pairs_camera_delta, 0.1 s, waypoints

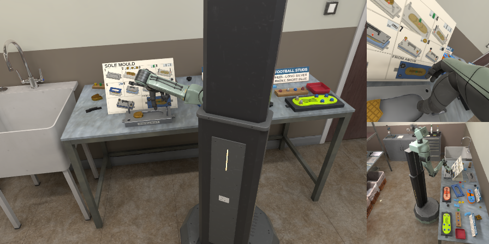R -134 -109 1482, 7 78 62, 48 -57 66, 70, tips 19 11 149, 30 101 150, 8 101 150, -13 48 80. Base. Camera 825, -4 -82 -57

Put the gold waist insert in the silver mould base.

position x=+69 y=-20 z=+25 rotation rx=+0.1 ry=+1.4 rz=+0.8 grip=+1 thumb thumb_x=+0 thumb_y=-1 thumb_z=+0 index index_x=+0 index_y=+0 index_z=+0 middle middle_x=+0 middle_y=+0 middle_z=+0 ring ring_x=+0 ring_y=+0 ring_z=+0 | base forward=+0 left=+0 turn_left=+0.0
